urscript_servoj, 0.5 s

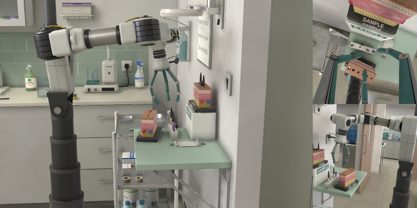R joints 99 9 -99 92 -92 82 -2, 479 112 175, 18 -1 -98, -9 -100 0, 70, tips 0 -19 199, 46 27 200, -45 26 200. Torso joints 474. Base. Camera 518 -1808 611, -5 97 -23, 100 5 0
servoj([1.7236, 0.1651, -1.7239, 1.6025, -1.6120, 1.4296, -0.0369])
rq_move(153)
set_thumb([0.000, -0.019, 0.199])
set_index([0.046, 0.027, 0.200])
set_middle([-0.045, 0.026, 0.200])
set_torso([0.474])
set_base([0.000, 0.000, 0.0000])

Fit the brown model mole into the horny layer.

servoj([1.6611, 0.1257, -1.7194, 1.4070, -1.5342, 1.4336, -1.2092])
rq_move(194)
set_thumb([0.000, -0.020, 0.199])
set_index([0.026, 0.015, 0.200])
set_middle([-0.024, 0.014, 0.200])
set_torso([0.475])
